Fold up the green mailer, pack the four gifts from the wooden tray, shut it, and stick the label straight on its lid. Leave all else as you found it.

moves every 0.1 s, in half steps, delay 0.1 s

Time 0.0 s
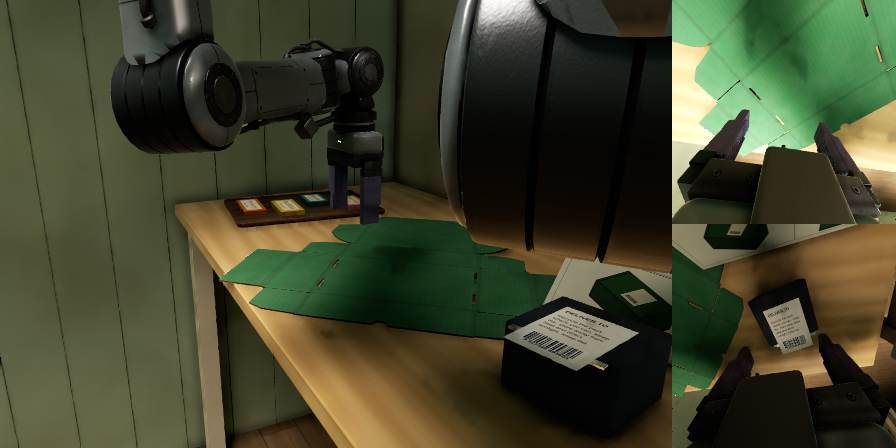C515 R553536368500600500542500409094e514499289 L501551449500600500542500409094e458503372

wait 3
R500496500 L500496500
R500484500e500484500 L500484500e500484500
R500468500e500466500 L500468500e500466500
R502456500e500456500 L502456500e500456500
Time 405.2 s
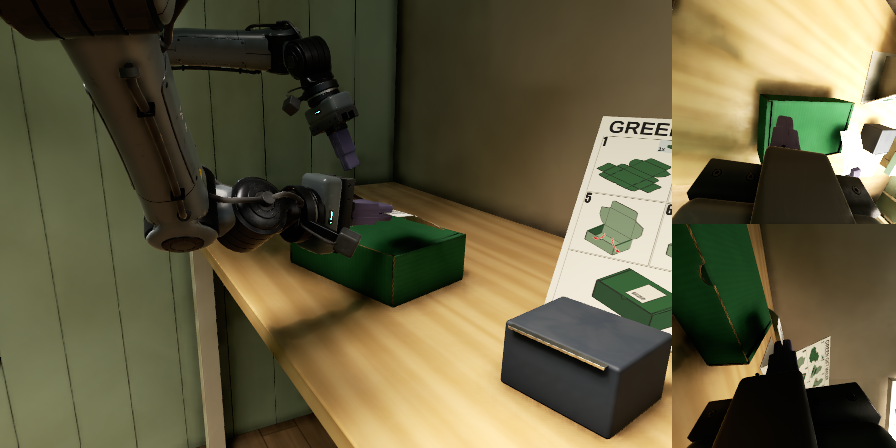C515 R510543431577514563511401509000e456482336 L503539491538591484554464423000e399483501

R473502602
R473502596
R485500559
R494502518
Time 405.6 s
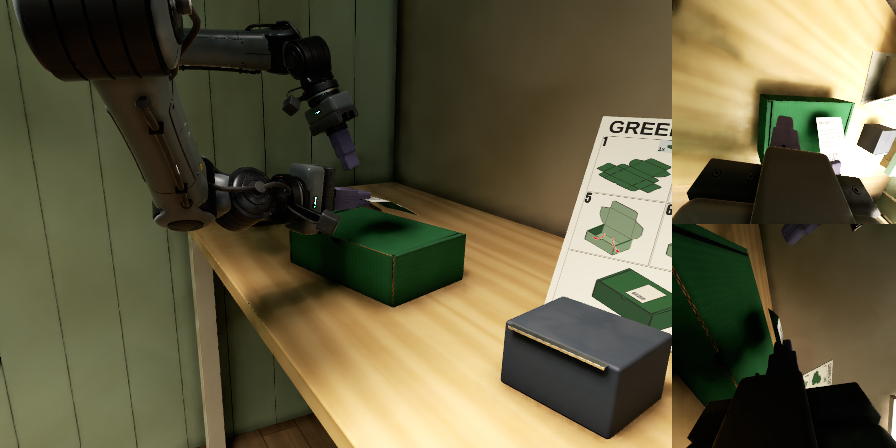C515 R504543452576514563511401509000e452487351 L503539491538591484554464423000e399483501

hold
R500500498
R500500500 L504500496
R500512496 L525500470
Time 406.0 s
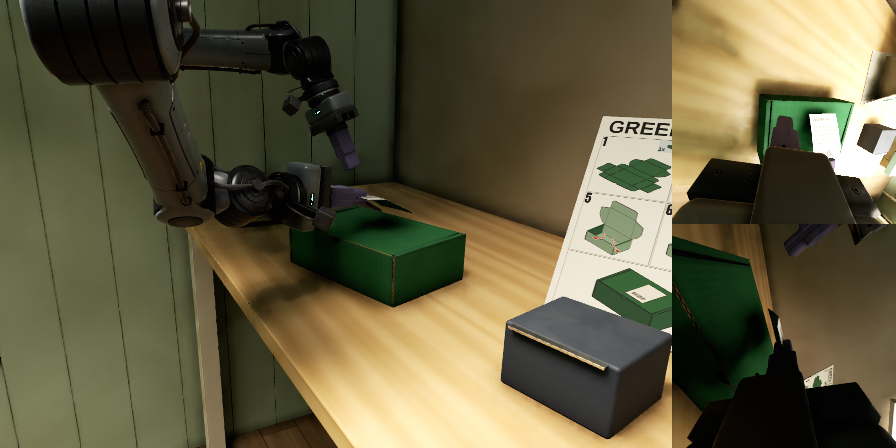C515 R504544452576514563511401509000e452487351 L503539491538591484554464423000e400483500

R501524492 L550502440
R499528492 L561514429
R498528496 L559526429
R496528496 L554534433
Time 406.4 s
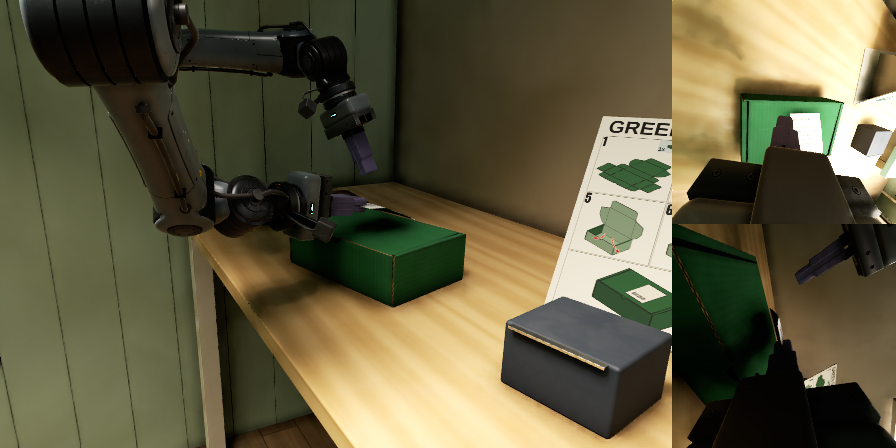C515 R504549451576514563511401509000e450487354 L514541478538591484554464423000e410483495

R494524495 L552540436
R496516496 L538550455
L520558476
L507546491
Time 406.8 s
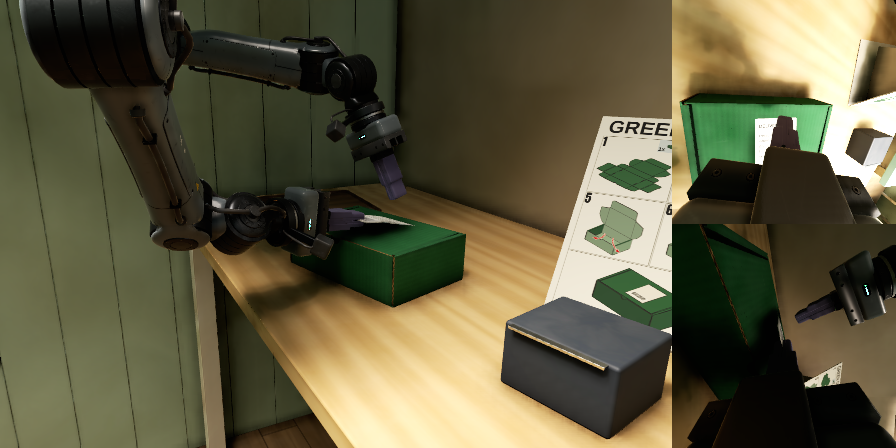C515 R503553450576514563511401509000e449487357 L523551466538591484554464423000e419481491

L502526498
L500516500
L500514500e503498506
L500510502e503498506
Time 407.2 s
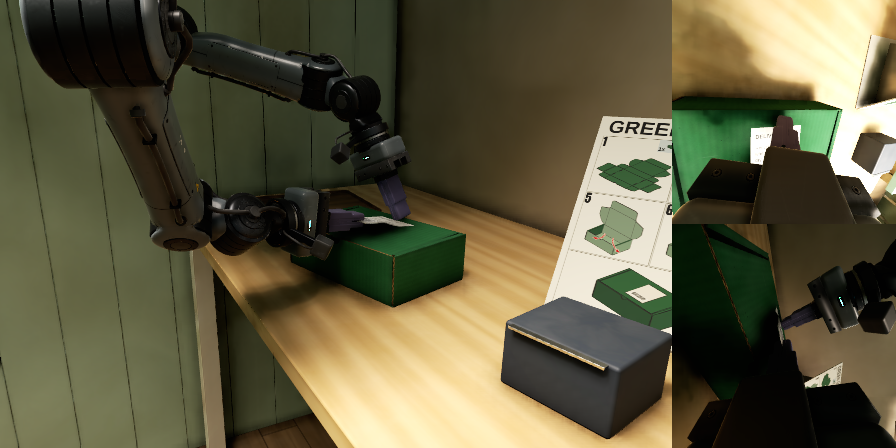C515 R504553451576514563511401509000e449487357 L524557466538591484553464424000e420480491

Le502498502
hold
hold
R498500498500500500513
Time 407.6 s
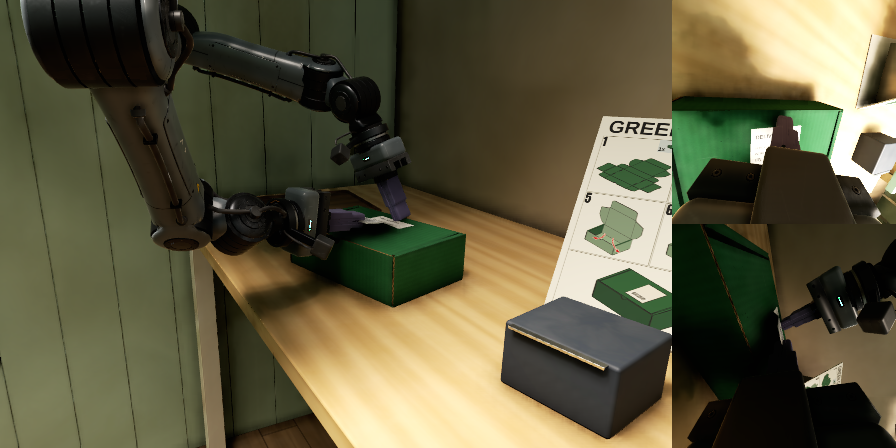C515 R504553451576514563511401509000e449487357 L524557466538591484553464424000e420480491

hold
L500506500
hold
hold
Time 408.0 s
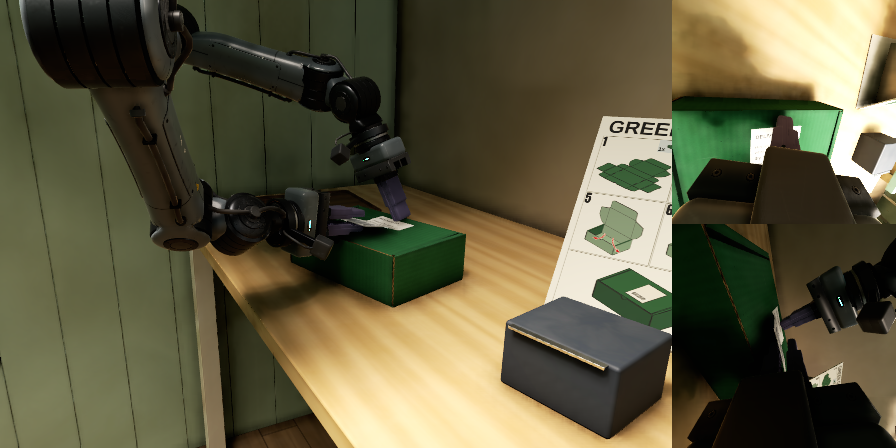C515 R503553450576514563511401509013e449487357 L524557466538591484554464424000e420480491

R498498498
R485498489
R472498475
R465496471
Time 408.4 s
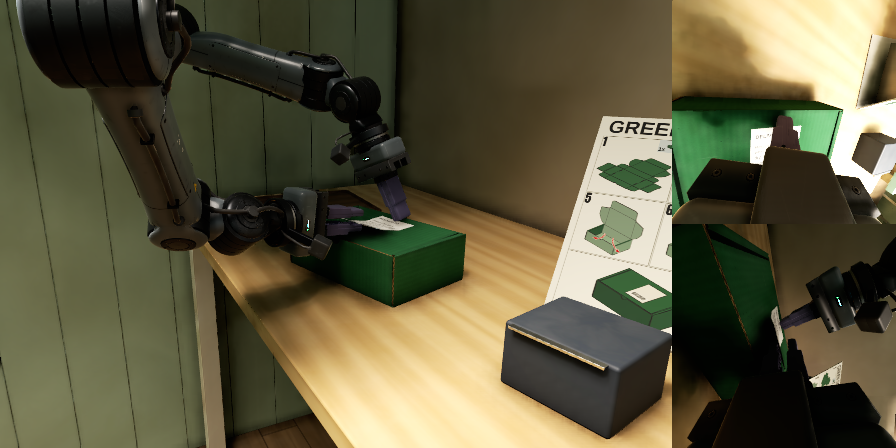C515 R501553449576514563511401509013e447487354 L524557466538591484554464424000e420480491

R469492467500500500527 L498506500
R484480452e507490448 L489498493
R502466436e523484428 L481492484
R522466432 L480500482
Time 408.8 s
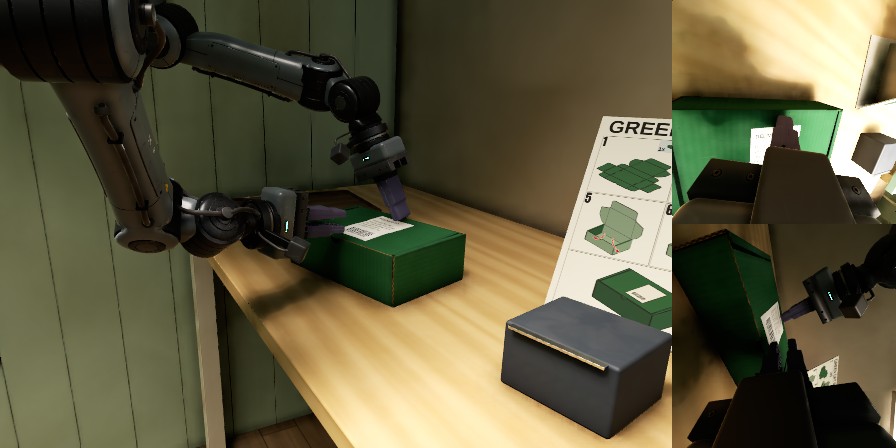C515 R496549440576515563511401509014e448485342 L523556465538591484554464424000e418481491

R540468435 L487512491
R552468440 L494512497
R552472440 L496506498
R550474438 L489498491
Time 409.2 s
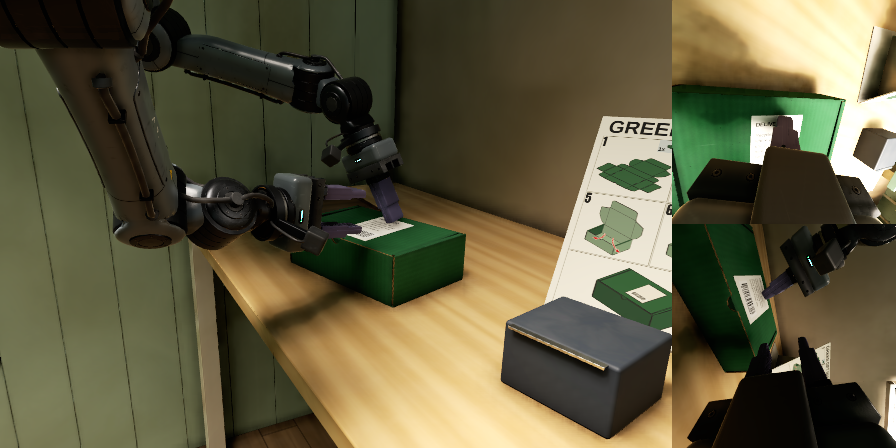C515 R505542425576515563511401509040e456479328 L520557463539591484553464424000e416481491

R545474444 L479492484
R527484464 L480500482
L487512491
L494512499
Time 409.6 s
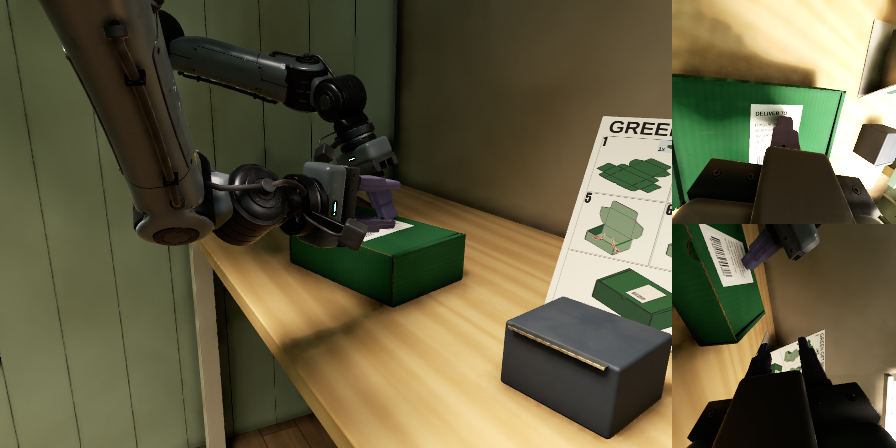C515 R513538415576515563511401509040e460474320 L517557460538591484554464424000e413483490

R500500502 L494506499
L487498493
L477492484
L479500484
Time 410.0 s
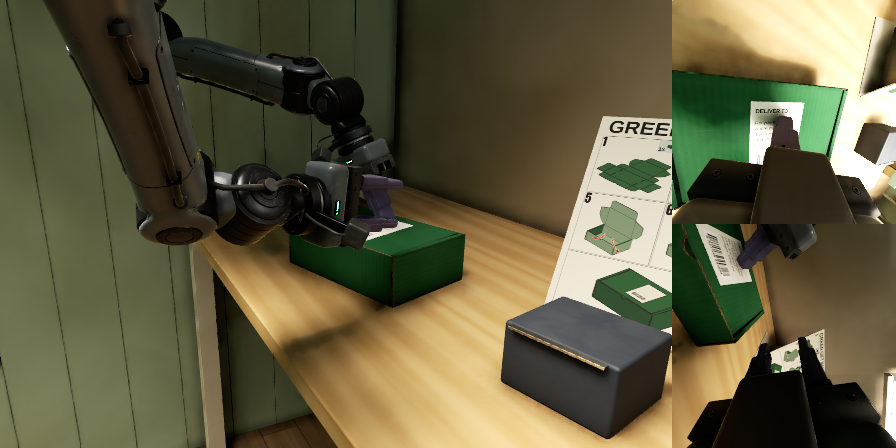C515 R513538416576514563511401509040e460474321 L515556458538591484553464423000e411483490

L489512491
L496512498
L494506495
L487498489
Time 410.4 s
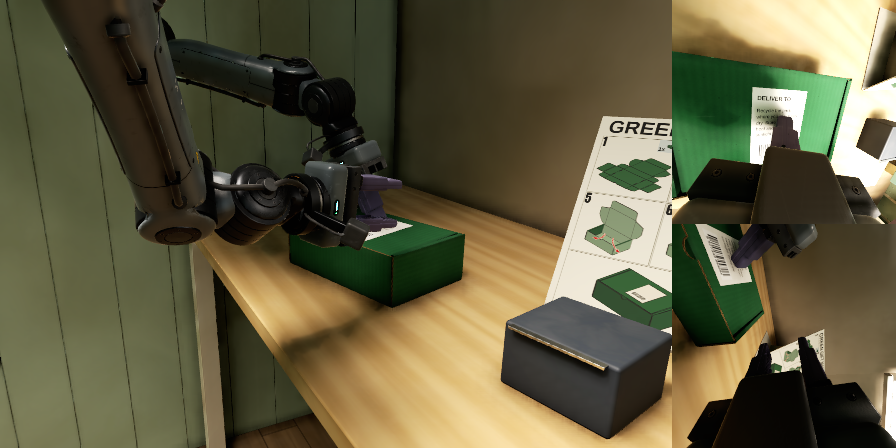C515 R513538416576514563511401509040e460474321 L513557457539591484554464424000e409484490

L478492482
L480500482
L489512491
L496512498
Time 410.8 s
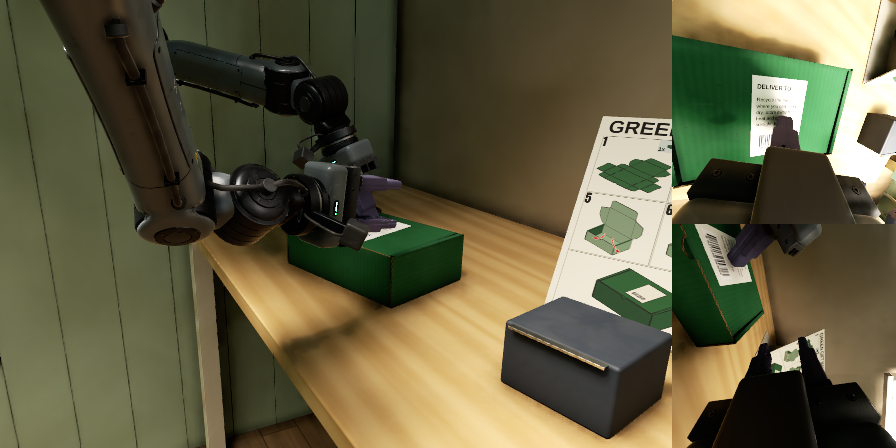C515 R512538416576515563511401509040e460474321 L509557454538591484554464424000e406485490

R500500500 L496506498
L487498491
L480492482
L480500482
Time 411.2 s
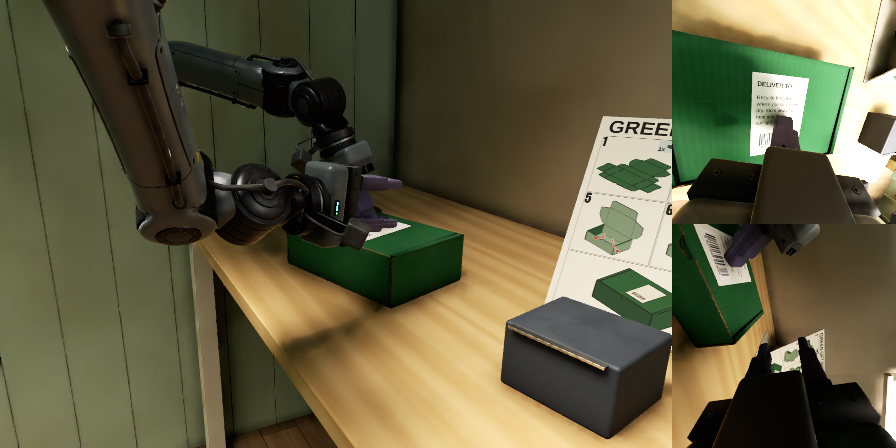C515 R513538416576514563511401509040e460474321 L507557452538591484554464424000e404485489

L489512491e497500508
L496512498e501498508
L496500500
L487468509
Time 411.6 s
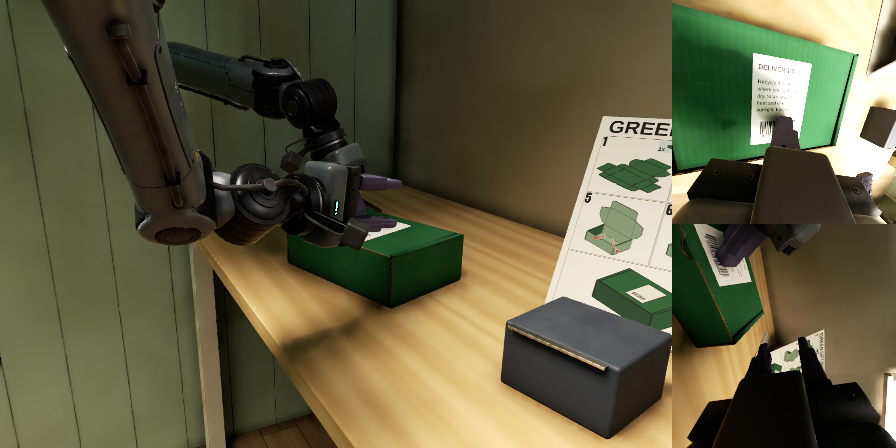C515 R513538416576515563511401509040e460474321 L505557451539591484554464424000e403485490

L474436524500500500540
L458438546
L442458561
L433472570
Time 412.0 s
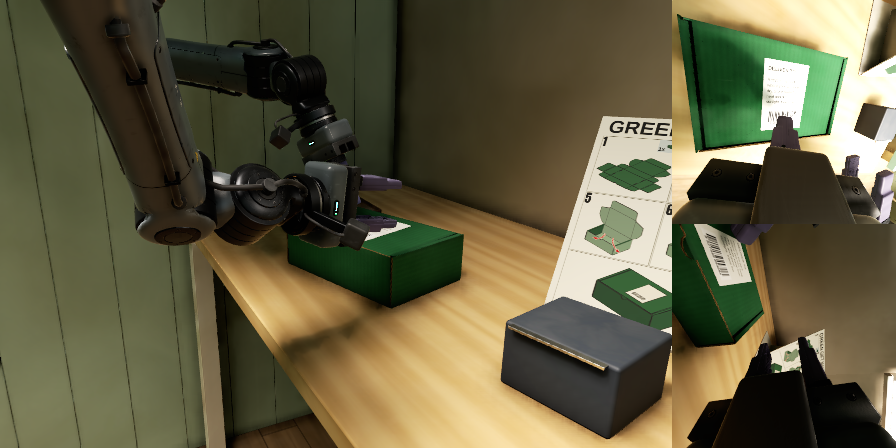C515 R513538416576515563511401509040e460474321 L498546458539591484554464424006e391486493

L431478572e434492524
L433478570e437488526
L433478570e441486527
L431480570e443482529
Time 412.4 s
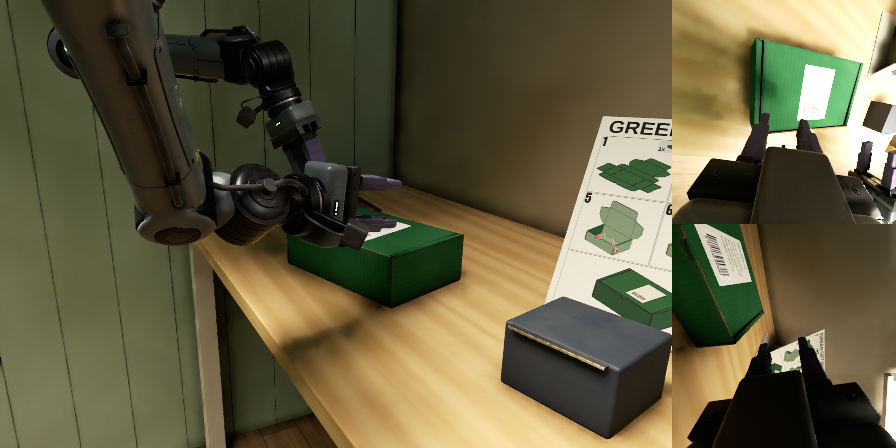C515 R513538416576515563511401509040e460474321 L483541473539591484553464424040e377483499

L436480566
L462488541
hold
L502500498
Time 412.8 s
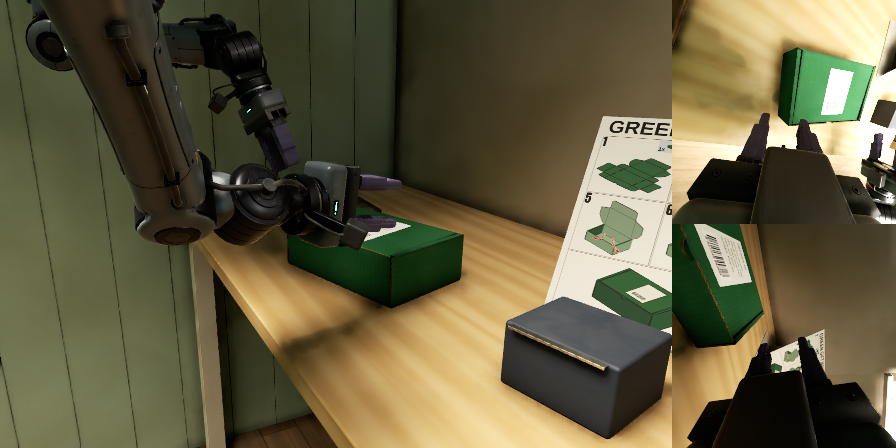C515 R512538416576515563511401509040e460474321 L472537485539591484554464424040e369480503

hold
hold
B502499494
B505497484
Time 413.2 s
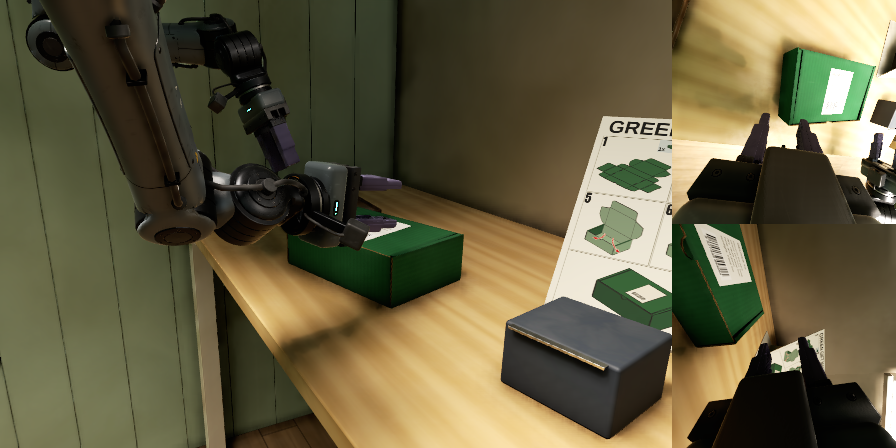C515 R512538416576515563511401509040e460474320 L473537484538591484553464423040e370480503

B507495473
B510494463
B513493453
B515491444
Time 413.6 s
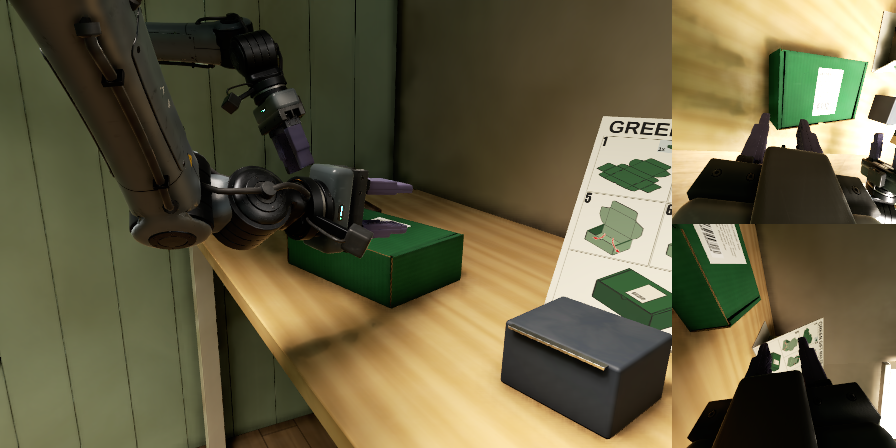C515 R516538406582515556512401508040e454474315 L483537478537591481546464419040e385480507

B517489437
B518488432
B519487427
B520487424
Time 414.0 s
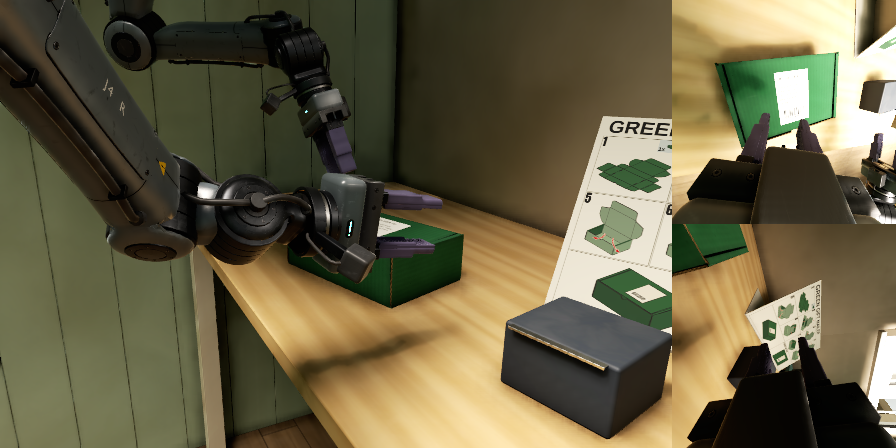C515 R522538384591515538513401505040e442474306 L503537461532591474529464411040e414480508

B521487422
B520486423
B520487425
B519488429
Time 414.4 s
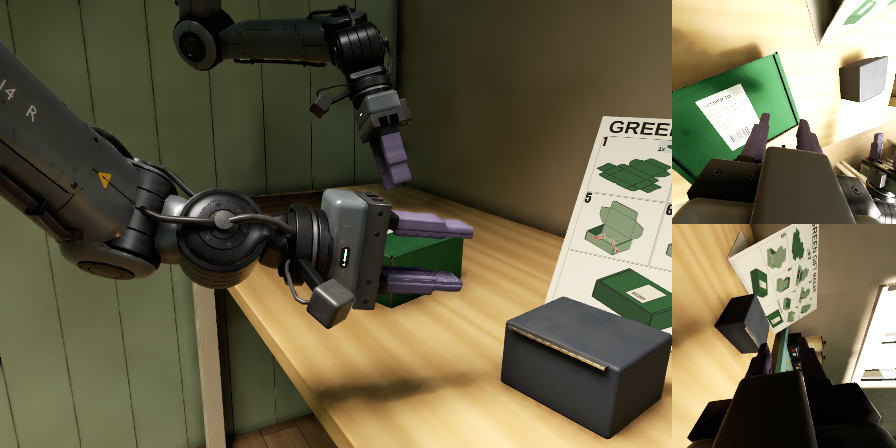C515 R522538356598514516514401502040e426474300 L522537436525591467507464407040e446480503

B517489434
B516490440
B514491448
B511493457
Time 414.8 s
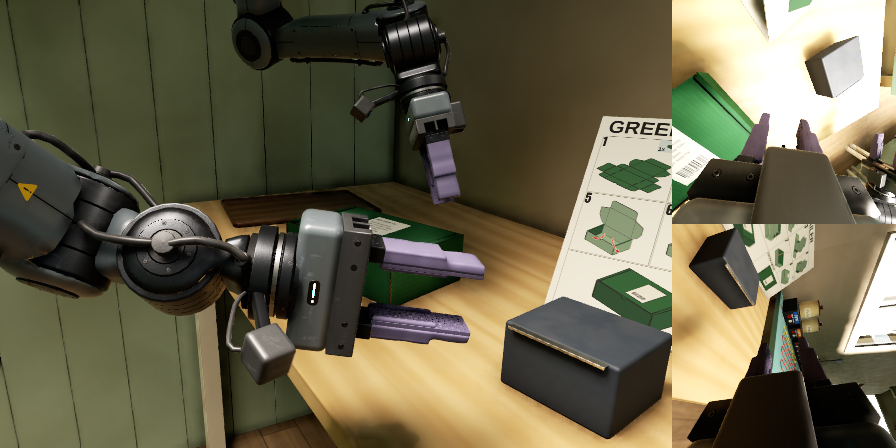C515 R517538334599515496515401499040e413474298 L533537412518591463489464407040e471480493

B509495468
B506496478
B503498489
hold
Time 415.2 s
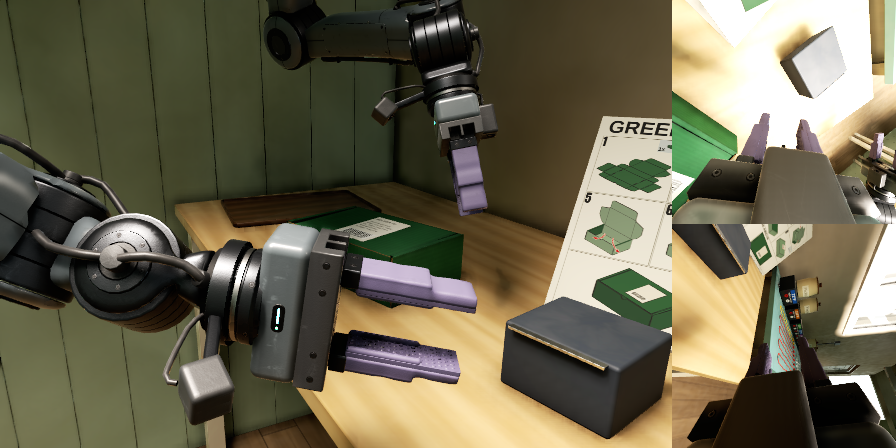C515 R514538324598514487514401498040e408474298 L536537400515591461481464409040e480480488

hold
hold
hold
hold
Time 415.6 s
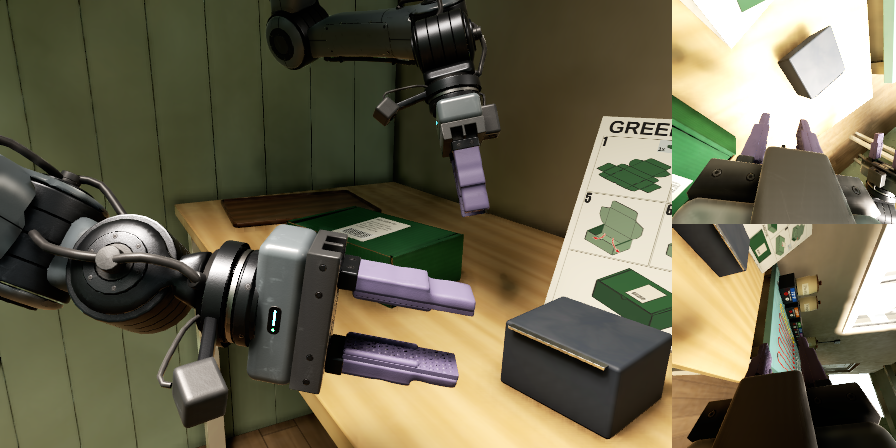C515 R513538324598515487514401498040e408474298 L536537400515591461481464409040e479480489

hold
L526500526491502489500
L554498551480506476500
L566496566477506470500
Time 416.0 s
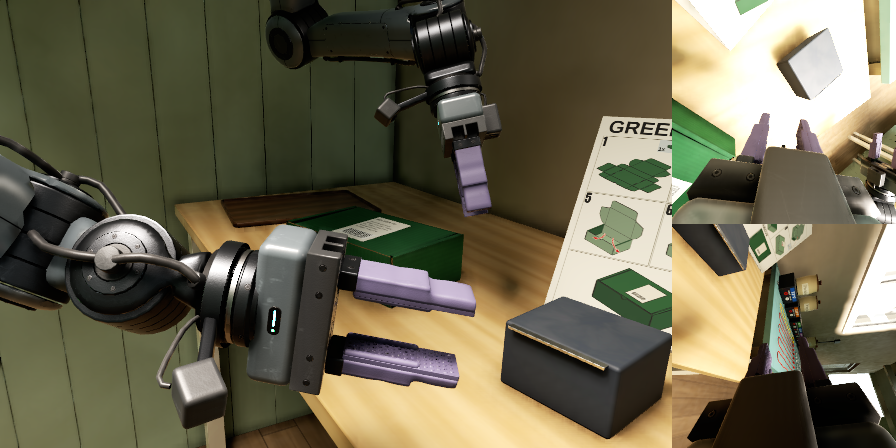C515 R513538324598515487514401498040e408474298 L540537404519588457477461411040e477477496

L566494564477506470500
L565494562477506470500
L565496562479506470500
L564496564478506472500
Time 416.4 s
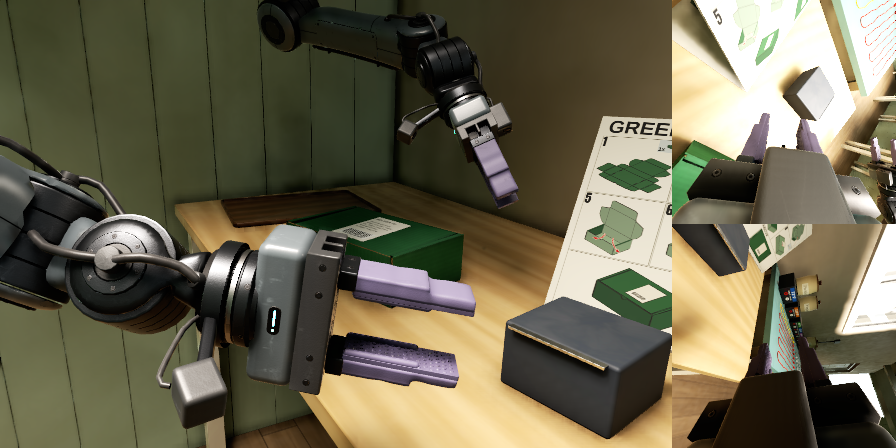C515 R513538324598515487514401498040e408474298 L554536417534573441463453420040e473470507

L563494562476506472500
L565496558476506472500
L566502552476506472500
L572512531476506472500
